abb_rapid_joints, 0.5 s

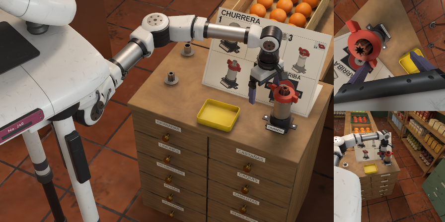R joints -19 97 93 76 82 89 34, 818 -192 892, 0 0 -100, -100 0 0, 110. Torso joints 588. Camera -232 -1019 2099, 43 57 -70, 77 -64 -4
MoveAbsJ [-19.5,97.4,92.5,75.8,82.3,89.5,33.8], vmax, fine, tool0;
g_MoveTo 110.0;
Set_torso [588.5];

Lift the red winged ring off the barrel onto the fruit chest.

MoveAbsJ [-6.9,96.3,93.6,56.3,82.8,90.6,40.7], vmax, fine, tool0;
g_MoveTo 85.0;
